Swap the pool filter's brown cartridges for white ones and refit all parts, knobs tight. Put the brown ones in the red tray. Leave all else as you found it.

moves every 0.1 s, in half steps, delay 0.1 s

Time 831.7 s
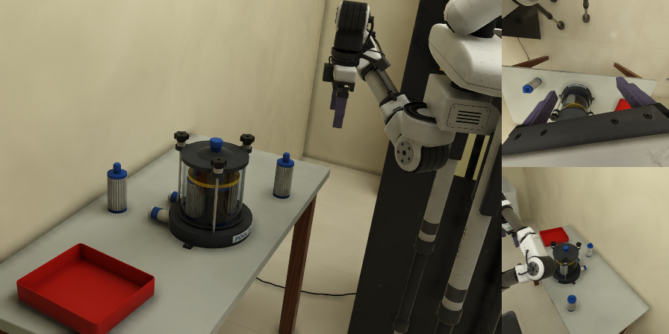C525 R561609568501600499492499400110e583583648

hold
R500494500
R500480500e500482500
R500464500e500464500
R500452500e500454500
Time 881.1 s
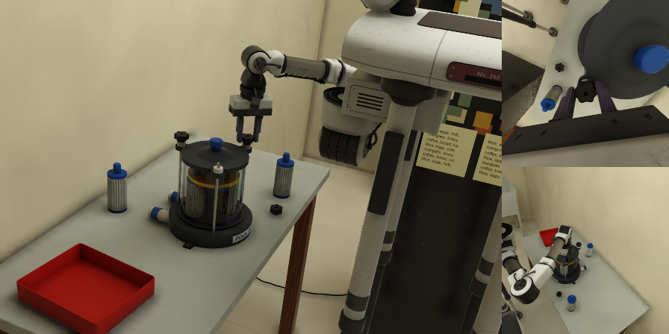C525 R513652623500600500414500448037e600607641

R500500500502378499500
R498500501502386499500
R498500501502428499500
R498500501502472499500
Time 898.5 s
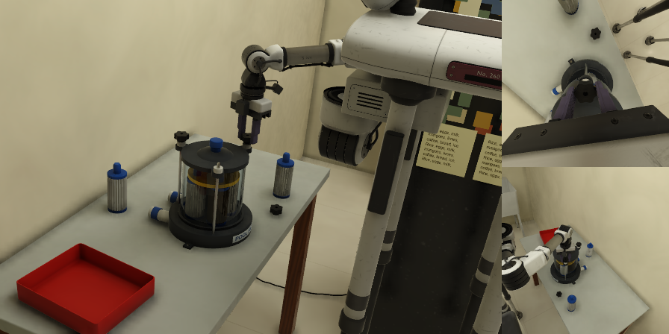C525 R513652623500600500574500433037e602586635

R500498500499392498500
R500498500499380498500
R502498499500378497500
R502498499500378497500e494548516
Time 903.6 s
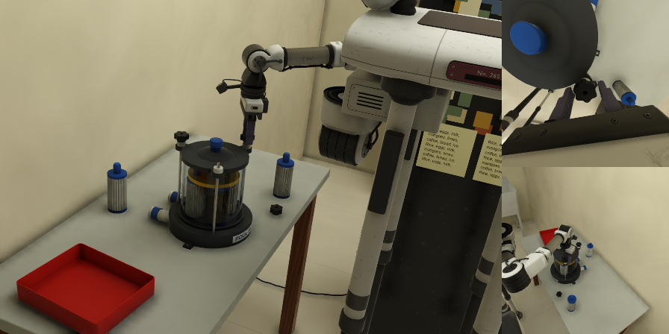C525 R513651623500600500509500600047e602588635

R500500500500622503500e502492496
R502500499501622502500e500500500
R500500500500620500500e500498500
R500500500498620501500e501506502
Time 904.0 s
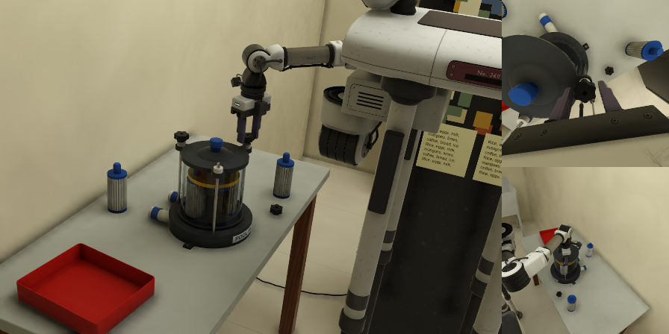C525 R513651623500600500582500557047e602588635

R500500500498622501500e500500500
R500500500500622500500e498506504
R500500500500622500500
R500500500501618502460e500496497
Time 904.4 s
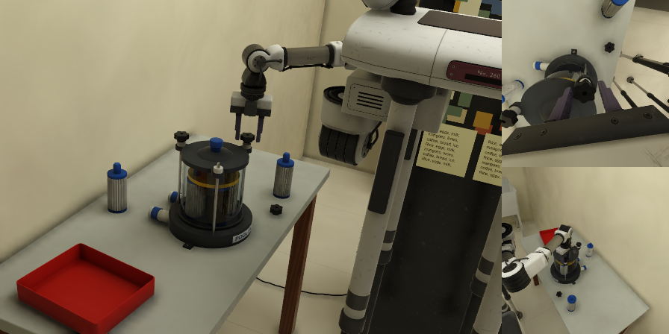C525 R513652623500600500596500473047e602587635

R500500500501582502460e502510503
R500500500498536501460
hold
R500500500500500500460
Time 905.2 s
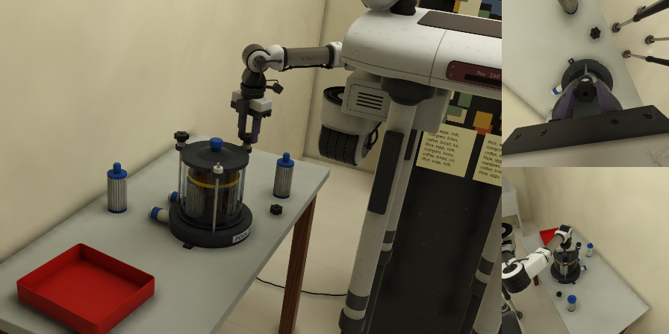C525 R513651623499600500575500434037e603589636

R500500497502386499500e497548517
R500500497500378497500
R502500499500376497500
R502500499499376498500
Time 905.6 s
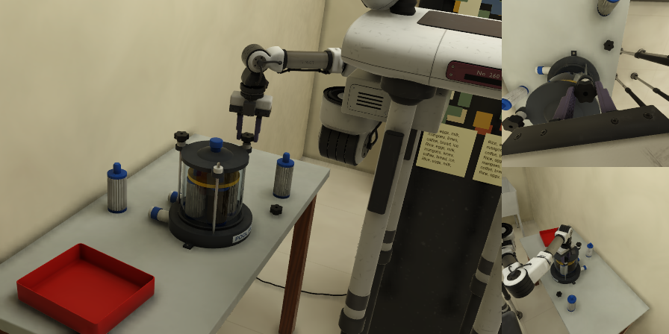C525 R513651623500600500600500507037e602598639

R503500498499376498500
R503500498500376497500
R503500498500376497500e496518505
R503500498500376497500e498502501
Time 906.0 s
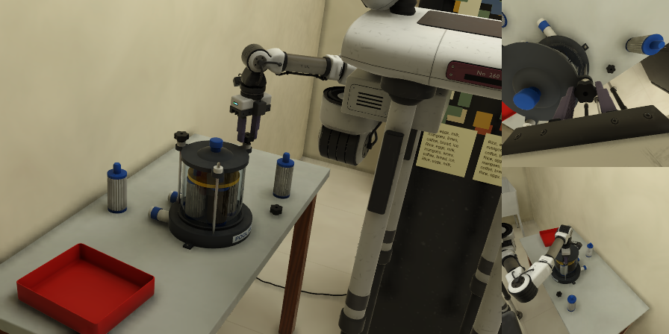C525 R513651623499600500558501581037e601605641

R504500499502376496500
R504500499503378498500e502496499
R504500499503378498500e499494498
R503500500503376498500e498502501
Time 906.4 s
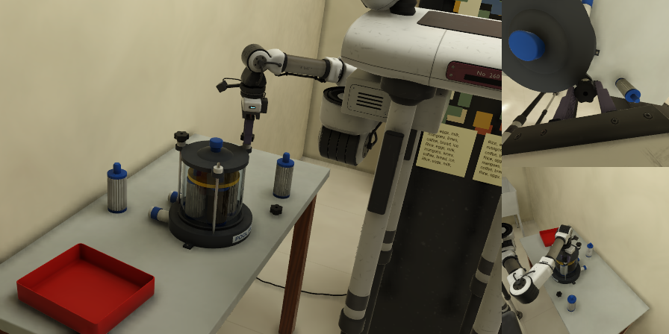C525 R513651623499600499475500597037e601606641

R503500500503376498500e499488498
R504500502503376498500
R504500502503376498500e498502501
R504500502504378499500e500492497
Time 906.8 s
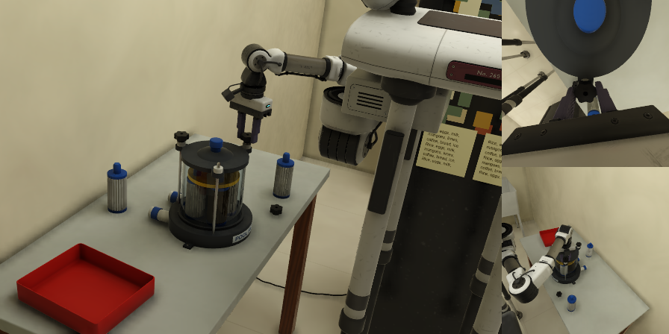C525 R513651623499600499409500542037e601606641

R501500502504378499500
R501500502504376499500e498504501
R501498502502376499500e502492499
R501498502502378499500
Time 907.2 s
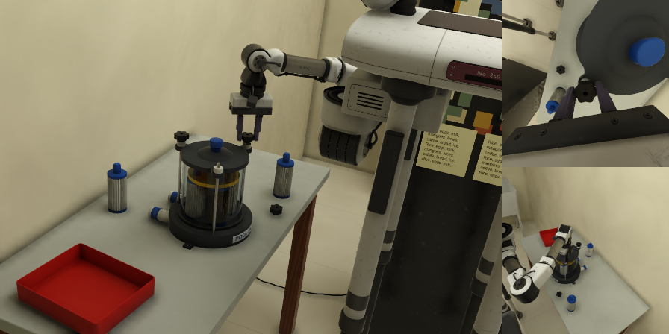C525 R513651623500600500410500457037e601606641

R501496502502380499500e503490498
R501496502502382499500e500490497
R500496500502418499500
R500498500500464500500
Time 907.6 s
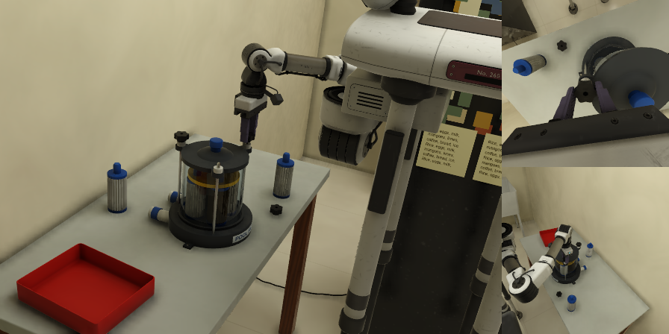C525 R513651623500600500472500404037e601605641

R500500500
hold
hold
R500488500
R500474500500502500500
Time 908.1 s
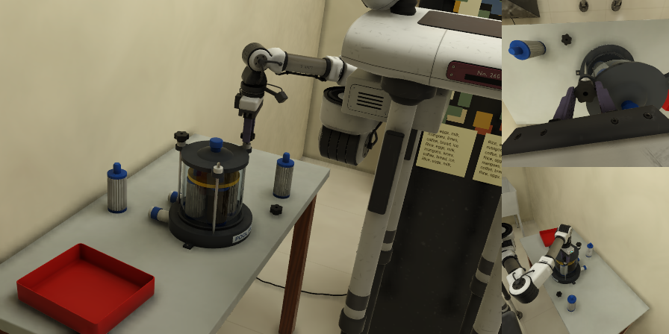C525 R513650623499600500479500402037e601605641

R499468506500516500500
R499472513500534500500
R500482524500560500500
R503494535500586500500e511466487
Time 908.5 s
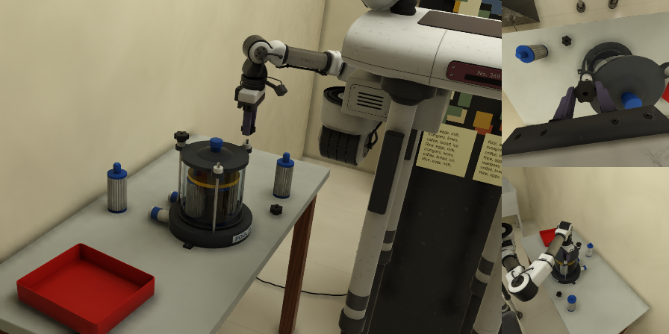C525 R513644625500600500463500407037e601601640

R503500542498602501500e516462484
R503504545500610503500
R503522545501612502500
R503548545501614502500
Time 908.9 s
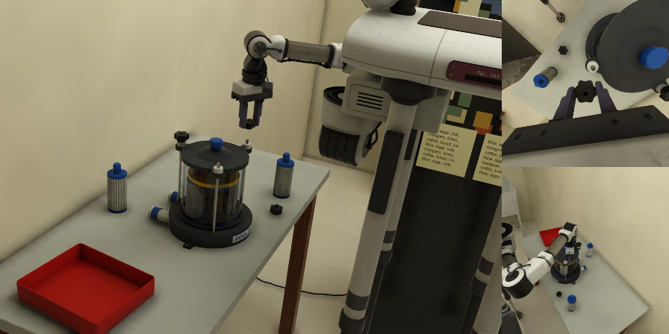C525 R514645633500600500410500457037e604594637

R504572546501614502500
R504590546500614503500
R503600545500614503500
R503602545500614503500
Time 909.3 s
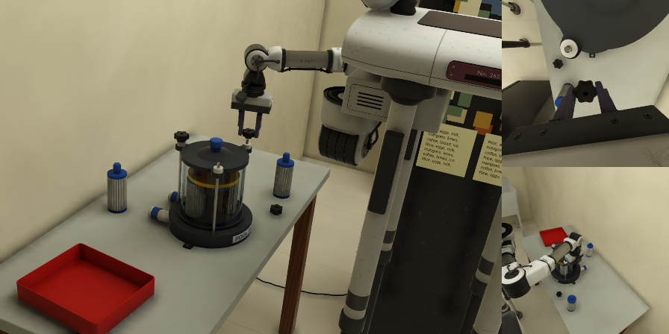C525 R514661643500600500407500537037e604596637

R503602545501612502500
R503602545501608502500
R501600536501590502500
R500600527500568500500
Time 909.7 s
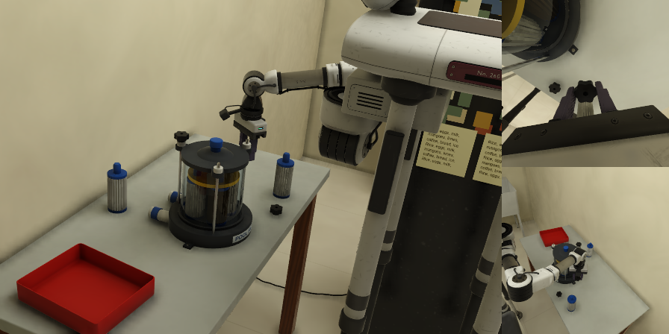C525 R515683652500600500461500592037e602604640

R500600517500542500500
R501600509501520502500
R501586502
R500566500
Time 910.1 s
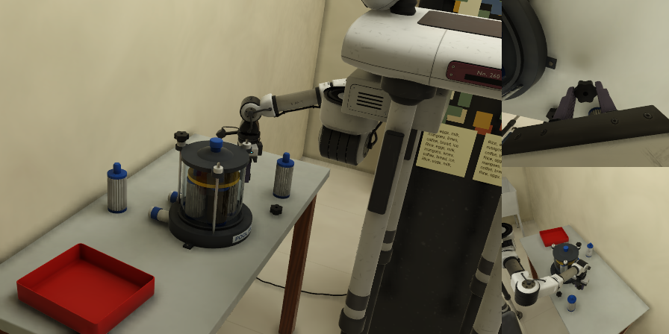C525 R515704655500600500486500599037e599615642

R500542500
R498524501
R500510500
hold
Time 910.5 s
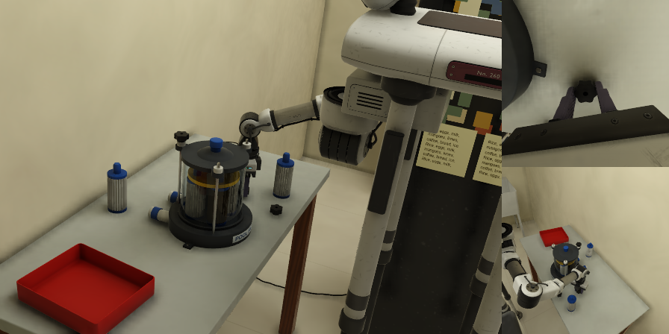C525 R515713655500600500486500599037e598619643

hold
R500500500
hold
R500502500
R500506500
R500506500
R500500500
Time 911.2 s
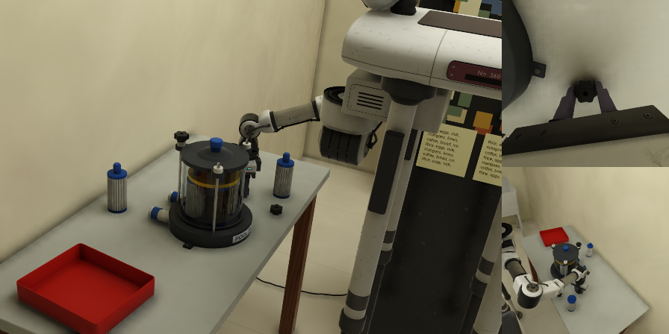C525 R515713655500600500486500599037e598619643

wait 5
R500500500500500500519
hold
hold
hold
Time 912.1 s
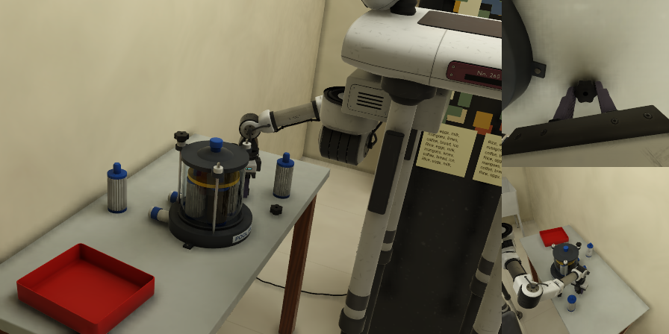C525 R515713655500600500486500599037e598619643

hold
hold
hold
hold
R500484500
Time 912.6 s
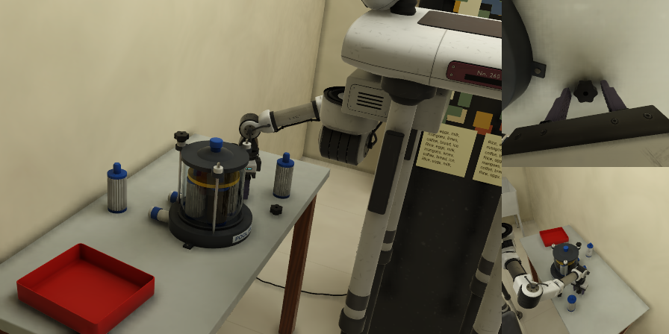C525 R515713655500600500486500599056e598619643

R500464500
R500436500
R502414499
R499400498
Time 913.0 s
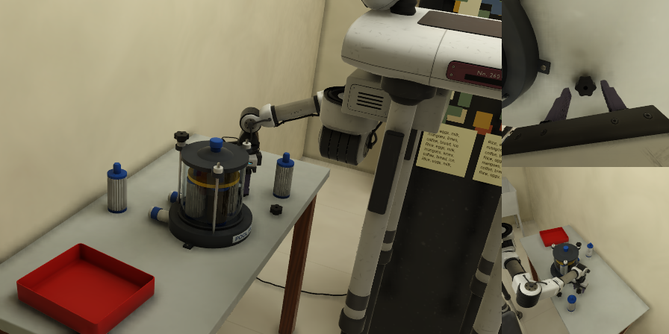C525 R515703655499600500486499599056e600611642

R499398498
R498396497499502498500
R495396493499508498500
R481396484500528500500
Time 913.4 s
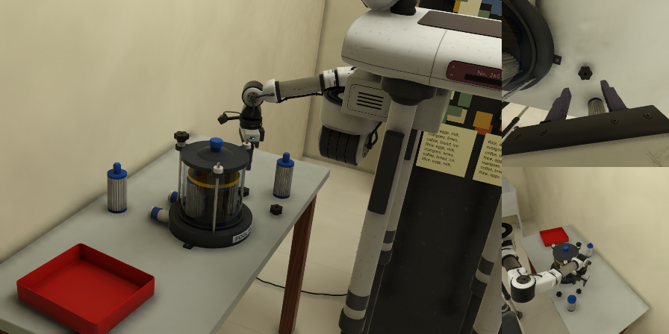C525 R515681655500600500487500599056e601599639

R463396472498552501500
R443396455498580501500
R429398445498600501500e443458506
R423406440498608501500e436462507
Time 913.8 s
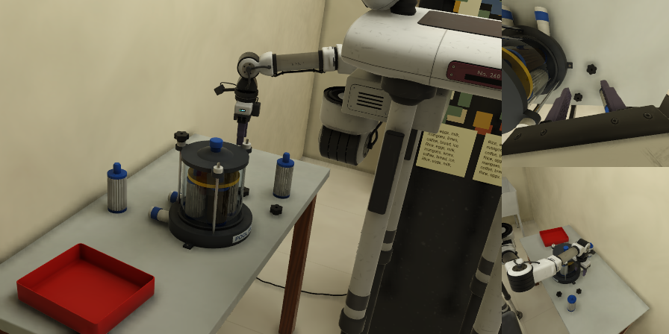C525 R506659648500600500531500595056e593587639

R423420440498612501500e430472508
R421444438500614500500e422468504
R421470438498614501500e419462497
R423490440500612503500e419470497
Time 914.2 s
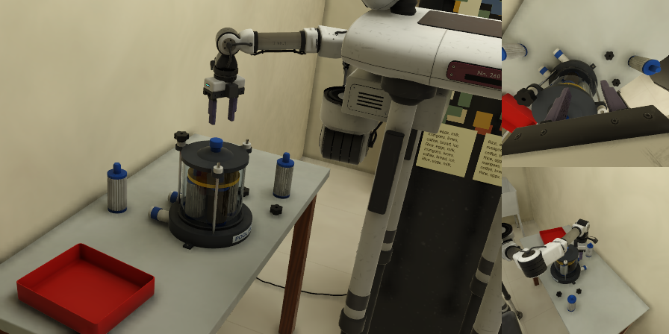C525 R490644635500600500590500544056e577579639

R425498443500610503500e422496504
R427500446500604503500e420536518
R431500448498600501500e419562524
R445504458498580501500e434546515
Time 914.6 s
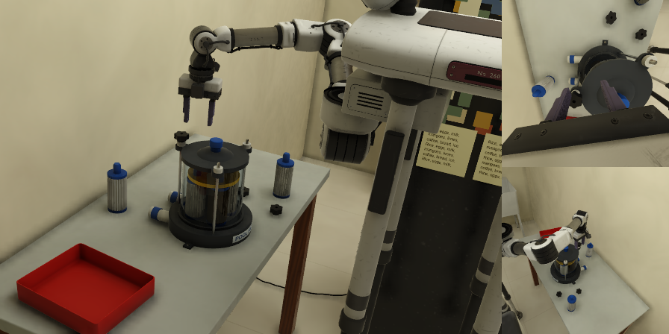C525 R474643623500600500595500469056e560584642

R465510471498554501500e457516501
R482508486501530502500
R494504495
hold
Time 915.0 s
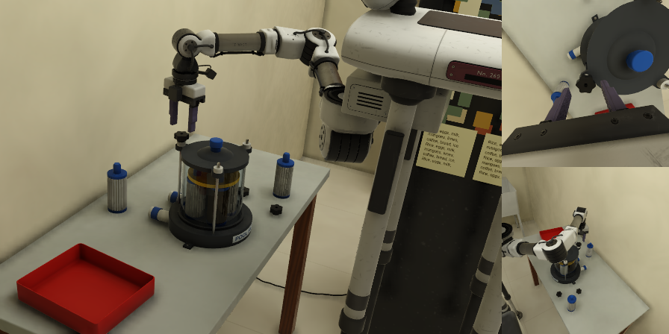C525 R467645618500600501578501438056e554586641

hold
R502510499
R502520499497500500500
R503532500
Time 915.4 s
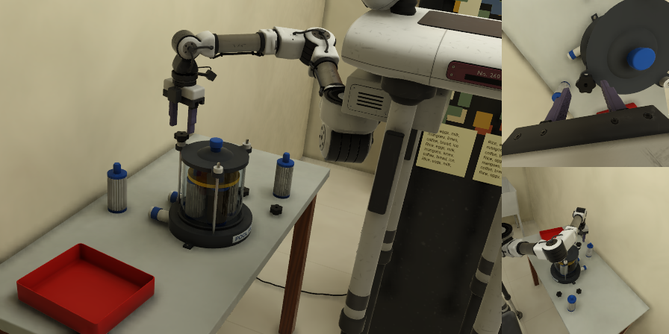C525 R468647617500600500578500438056e555587642

R501536502
R500530500
R500520500
hold
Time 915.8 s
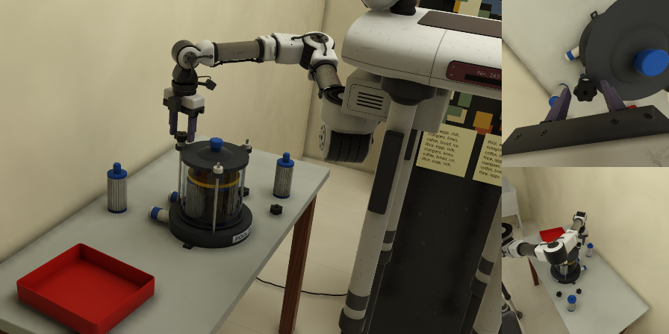C525 R468653618500600499578500438056e554589643

hold
R500500500
R500500500500500500460
R500500500500500500460
R500500500500500500460
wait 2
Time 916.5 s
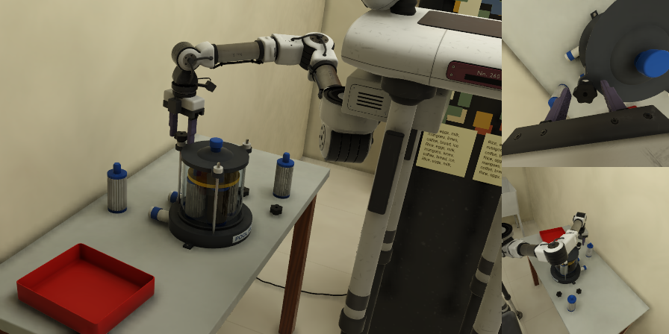C525 R468653618500600499578500438042e554589643

R500500500500500500460
R500500500500500500490
R500500500500500500490
R500500500500500500490
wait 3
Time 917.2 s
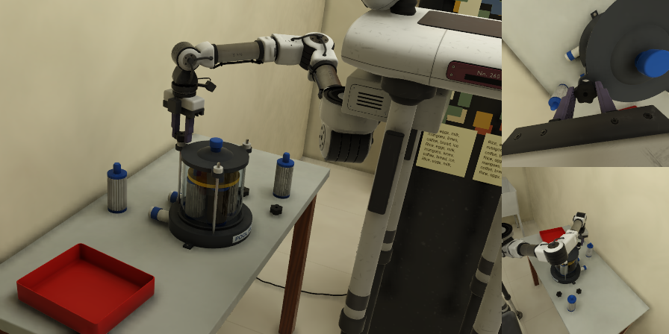C525 R468653618500600500578500438037e554589643

hold
R500500500502450499500
R500500500502402499500
R498500501502380499500
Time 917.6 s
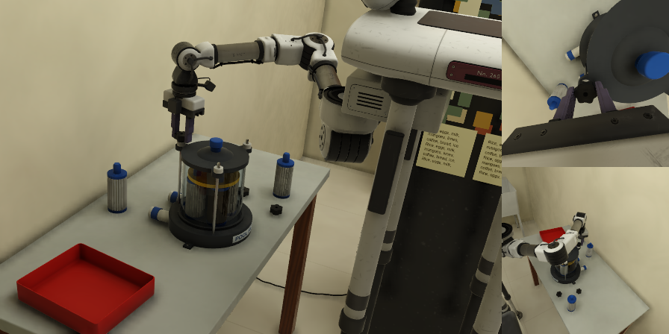C525 R468653618500600499590500457037e554592644

R498500501502380499500
R498500501502378499500e496532508
R500500500503378500500
R500500500503378500500
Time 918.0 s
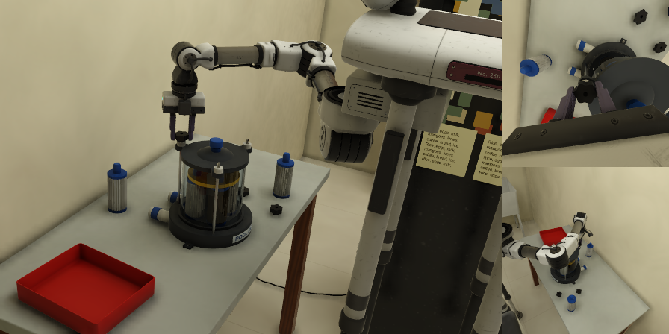C525 R467653618500600499591501542037e554598645

R500500500504380499500
R500500500504380499500
R500500500504378499500
R500500500504378499500
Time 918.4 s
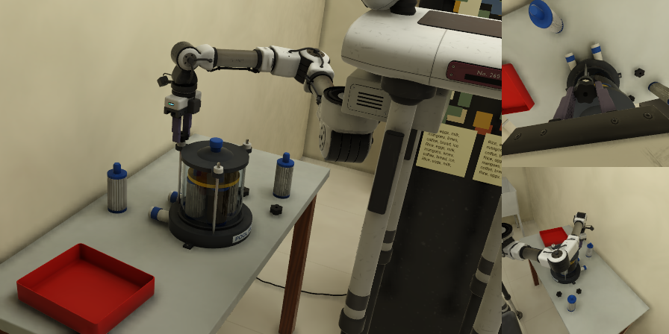C525 R467653618500600499527501596037e553602646

R500500500504378499500
R500500500504378499500e494520502
R500500500504378502500
R500500500504380502500
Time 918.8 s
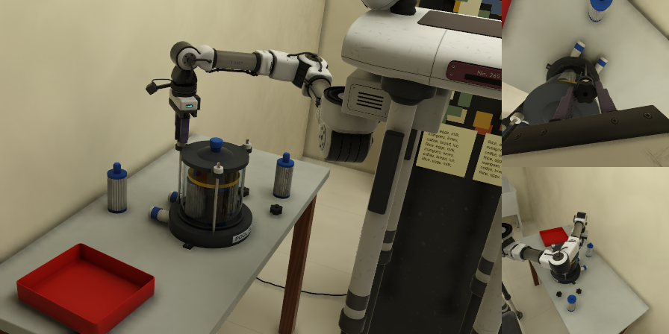C525 R467653617501600498443502582037e552607646

R500500500504380502500
R500500500504378502500
R500500500504378502500e504488499
R500500500502378503500
